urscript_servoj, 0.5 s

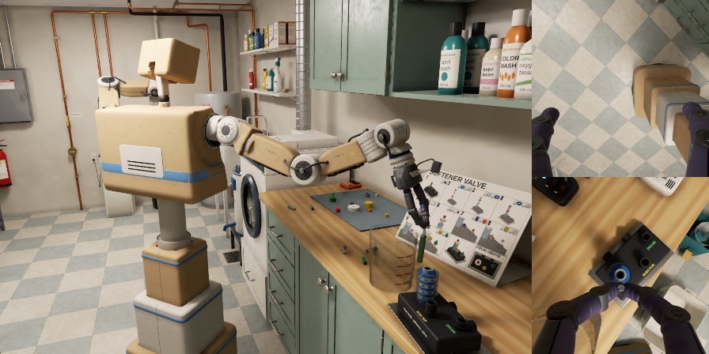R joints -15 65 97 57 27 -100 75, -49 -886 266, -9 -40 -91, -98 20 0, 1, tips 0 -9 146, 0 9 147. L joints 132 48 -122 106 -84 26 -129, 365 367 276, 0 0 -100, 0 -100 0, 126, tips 0 75 146, 0 -74 147. Torso joints 617. Base. Camera -1058 -994 642, 85 47 -26, 48 -88 -2
servoj([-0.2607, 1.1417, 1.6860, 0.9955, 0.4741, -1.7508, 1.3100]) # right
rq_move(254) # right
set_thumb([0.000, -0.009, 0.146]) # right
set_index([0.000, 0.009, 0.147]) # right
servoj([2.3061, 0.8407, -2.1282, 1.8463, -1.4661, 0.4517, -2.2472]) # left
rq_move(0) # left
set_thumb([0.000, 0.075, 0.146]) # left
set_index([0.000, -0.074, 0.147]) # left
set_torso([0.617])
set_base([0.000, 0.000, 0.0000])

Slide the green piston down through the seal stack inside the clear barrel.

servoj([-0.2509, 1.2258, 1.7441, 0.8023, 0.4301, -1.6266, 1.3118]) # right
rq_move(255) # right
set_thumb([0.000, 0.000, 0.142]) # right
set_index([0.000, -0.004, 0.141]) # right
set_base([0.000, 0.000, -0.0004])
